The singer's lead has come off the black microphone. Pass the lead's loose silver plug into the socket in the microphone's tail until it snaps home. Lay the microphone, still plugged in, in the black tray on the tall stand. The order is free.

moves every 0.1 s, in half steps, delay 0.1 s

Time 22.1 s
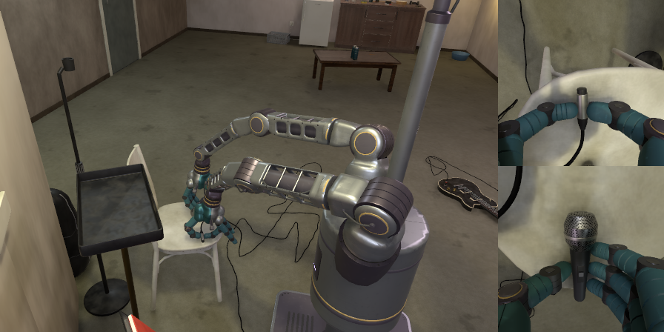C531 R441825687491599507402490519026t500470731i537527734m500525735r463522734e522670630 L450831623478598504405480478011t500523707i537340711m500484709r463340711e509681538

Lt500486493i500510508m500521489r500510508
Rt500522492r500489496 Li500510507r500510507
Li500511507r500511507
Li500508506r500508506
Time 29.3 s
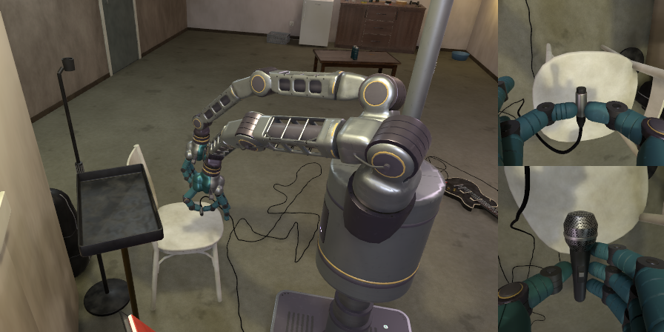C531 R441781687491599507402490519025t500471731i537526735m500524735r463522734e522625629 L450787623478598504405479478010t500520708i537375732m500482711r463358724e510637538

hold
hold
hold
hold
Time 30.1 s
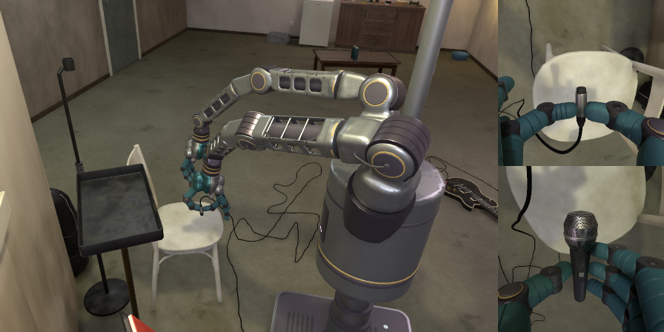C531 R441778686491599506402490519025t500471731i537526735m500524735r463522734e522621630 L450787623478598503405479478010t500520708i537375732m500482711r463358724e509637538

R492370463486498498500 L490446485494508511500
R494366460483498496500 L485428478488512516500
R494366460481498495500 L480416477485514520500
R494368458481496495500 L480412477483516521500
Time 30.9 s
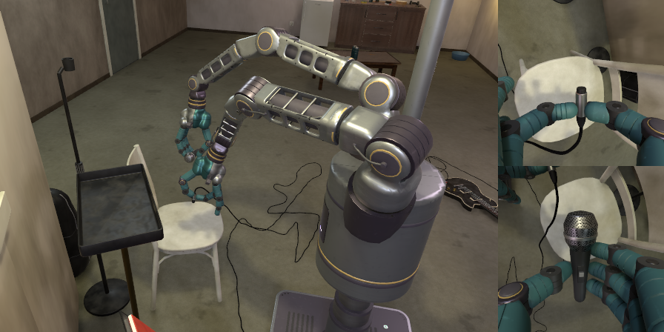C531 R438731672493599487402495517025t500471731i537526735m500524735r463522734e526584633 L442762616456590496410456498009t500520708i537375732m500482711r463358724e509608542

R494366460481498497500 L478412473483514523500e519450517
R494368458481496497500 L478412475483514523500
R493370455481496495500 L478414473483514523500
R495374452481496495500 L476414473483512523500
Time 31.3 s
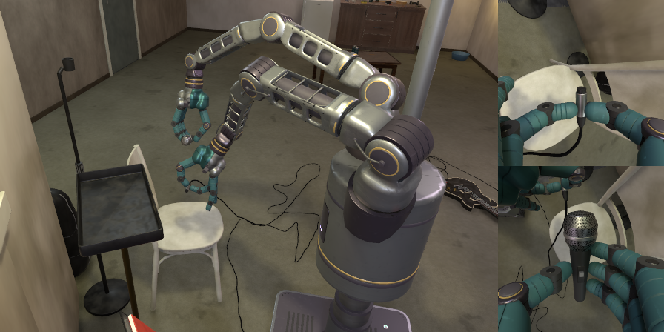C531 R436705664494597477401497516025t500471731i537526735m500524735r463522734e530572632 L437745611442581492419443513009t500520708i537375732m500482711r463358724e513593545

R494376446481498497500 L478412473483512523500
R495380442481498497500i500487495r500490497 L480412473483512523500
R494382434481496497500 L484412472483514523500
R495386428481496497500 L485414470483514523500
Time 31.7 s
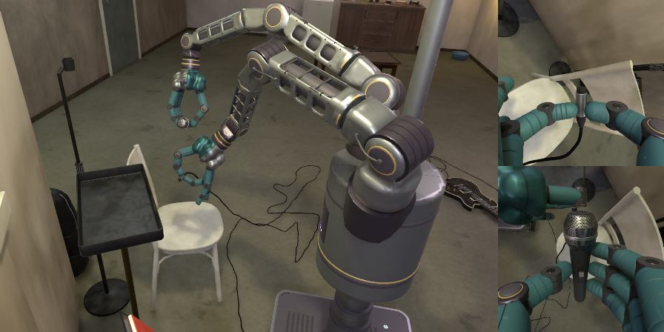C531 R435682654496594466401501515025t500471731i537526735m500524735r463522734e532563630 L431728606430570491430434527009t500520708i537375732m500482710r463358724e519580547

R495392424481496497500 L489414469483512523500e527462508
R496396420481498497500 L491414469483512523500e527466508
R495400412481496497500 L494414471483512523500e529466508
R496404406481496497500 L495414468483512523500e532466509
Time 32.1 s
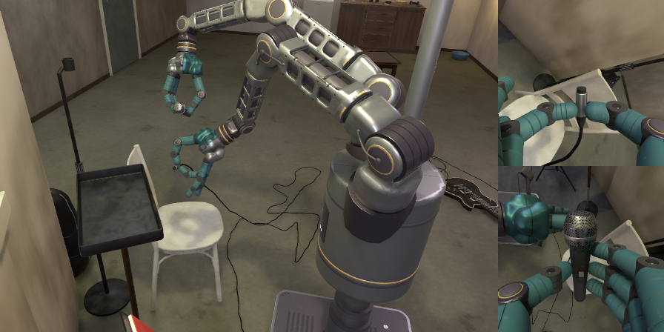C531 R433658637498589455401504512025t500471731i537526734m500524735r463522734e534555626 L428709600418556493447427544009t500520708i537375732m500482710r463358724e527566548

R495410402481496497500 L501414467483512523500e534466509
R495412398481496497500 L503414465484512525500e536466509
R496416393481496497500 L507414467485512524500e535468507
R496416393482498499500 L509414466485512522500
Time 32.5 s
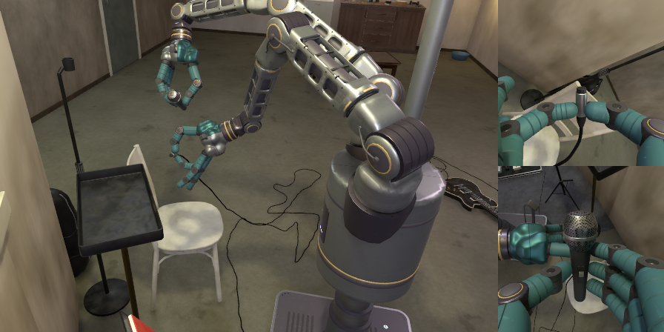C531 R432641618500584446401507510025t500471731i537526734m500524735r463522734e534549622 L428692594409542497464426556009t500520708i537375732m500482710r463358724e534556548

R496418391482498499500 L511414464483512523500
R498418391482496499500 L511414464484512525500
R497418389481496497500 L511414466485512524500
R496420391483496496500 L511414464485512524500
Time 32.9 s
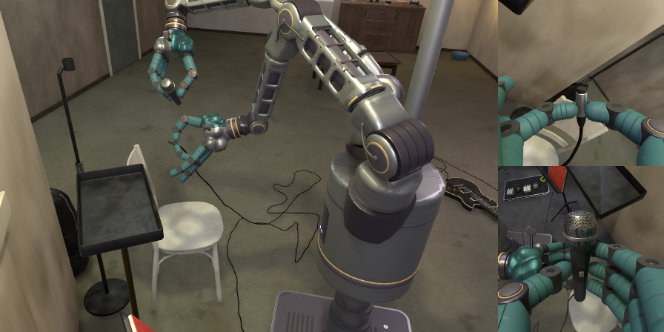C531 R430625597502577437401508507025t500471731i537526734m500524735r463522734e535543617 L429675588404528504482428567009t500520708i537375732m500482710r463358724e542547547

R496418391484496498500 L509412464485512524500
R496418391482498499500 L510414462484512525500
R498420391482498499500 L511414464484512525500
R497424397482498499500 L511414464485512524500
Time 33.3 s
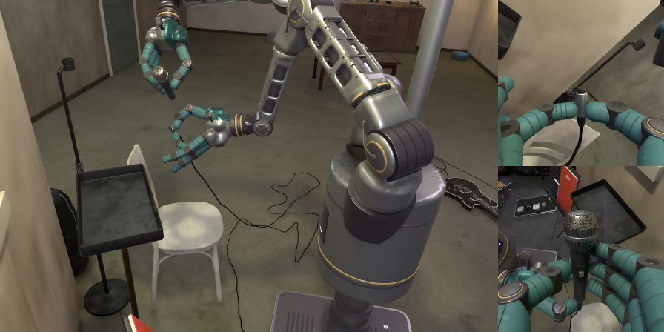C531 R429612578504571430401510504025t500471731i537526734m500524735r463522734e535540613 L431660582402516511498433574009t500520708i537375732m500482710r463358724e546541546

R496434410484498500500 L509414464485514524500
R499452427486498500500 L509416464485512524500
R503476453490498500500 L509422468487512524500
R505496477492500499500 L508432473491510520500
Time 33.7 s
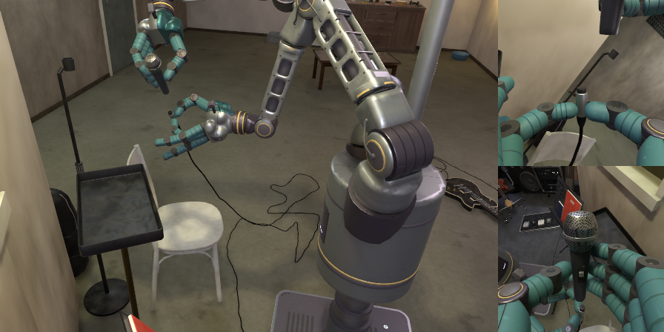C531 R428599558506564423401512501025t500471731i537526734m500524735r463522734e534538608 L433641575402501522518444581009t500521708i537375732m500483710r463358724e553534543

R506514499 L505450477492506515500
R505522509 L502466486496502511500
R506518511 L503484493
R505510507498500500500
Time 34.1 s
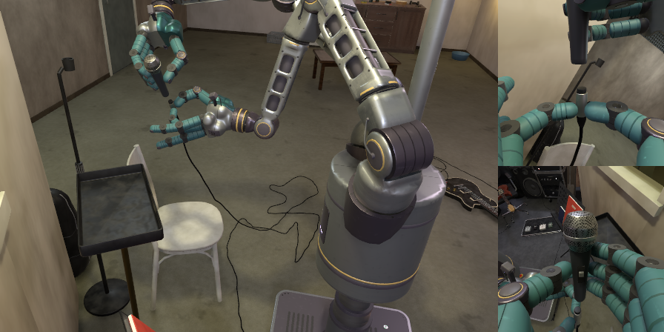C531 R428602558507562422401512501025t500471731i537526734m500524735r463522734e534539610 L434632572404495527526450582009t500521708i537375732m500483710r463358724e554531541

L501496496501498504500
R504498497
hold
hold
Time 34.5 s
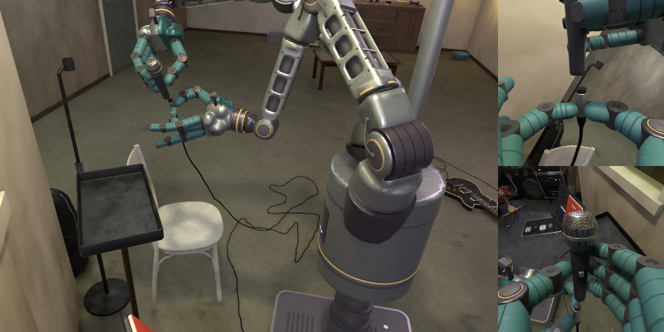C531 R429603559507561421401512501025t500471731i537526734m500524735r463522734e534539610 L434632572404493526526450583009t500521708i537375732m500483710r463358724e554532542

hold
hold
hold
R503494495
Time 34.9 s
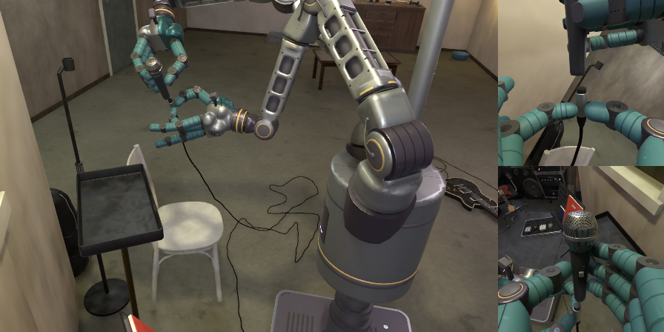C531 R429603559507561421401512501025t500471731i537526734m500524735r463522734e534539610 L434632572404493526526450583009t500521708i537375732m500483710r463358724e554532542

hold
hold
R503496495 Lt500487493m500524483
hold
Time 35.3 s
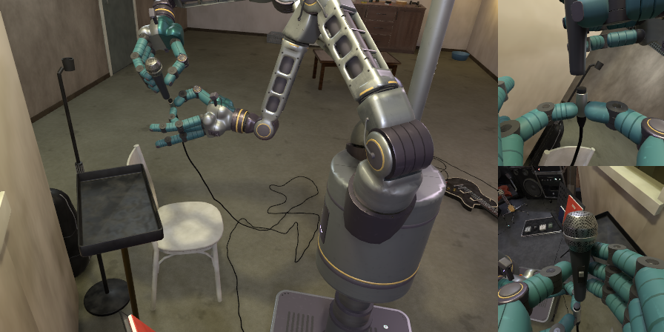C531 R429603559507562421401512501025t500471731i537526734m500524735r463522734e534539610 L434632572404493526526450582009t500521708i537375732m500483710r463358724e554532542

hold
hold
L501494494
L499492492
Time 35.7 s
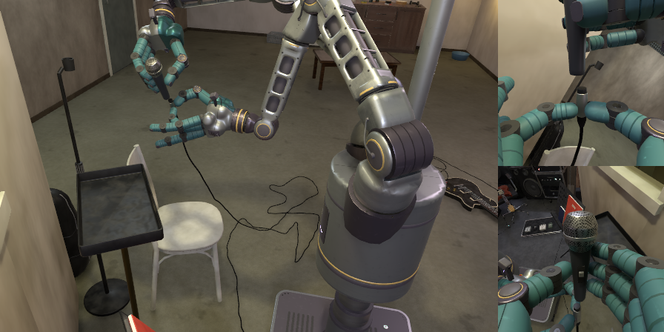C531 R429603559507562421401512501025t500471731i537526734m500524735r463522734e534539610 L434632572404493526526450583009t500521709i537375732m500483710r463358724e554532542

L496488486500502498500
L493488483
L495488482498502498500
L498490488
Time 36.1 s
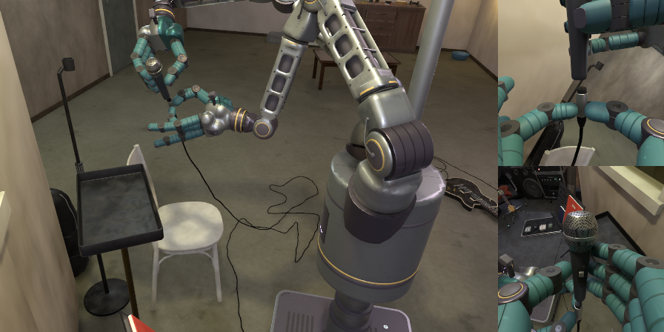C531 R429603559507561421401512501025t500471731i537526734m500524735r463522734e534539610 L432631569404494527526450582009t500521709i537375732m500483710r463358724e553530540

hold
hold
hold
hold
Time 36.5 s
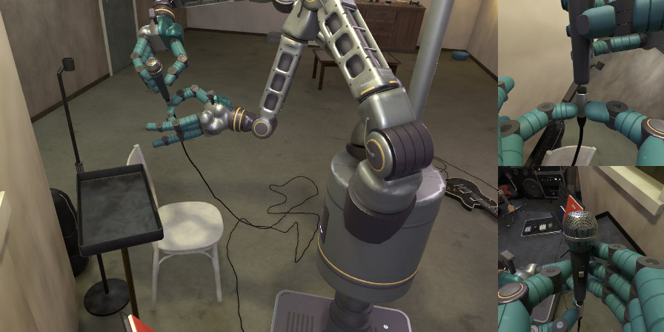C531 R429603559507562421401512501025t500471731i537526734m500524735r463522734e534539610 L432630569404495528526450583009t500521709i537375732m500483710r463358724e553530539

hold
hold
L501496496
L501496494
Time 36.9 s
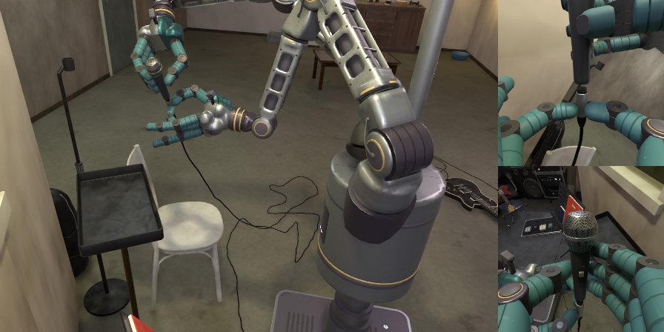C531 R429603559507562421401512501025t500471731i537526734m500524735r463522734e534539610 L432631569404495527526450583009t500521709i537375732m500483710r463358724e553530539

hold
hold
hold
hold
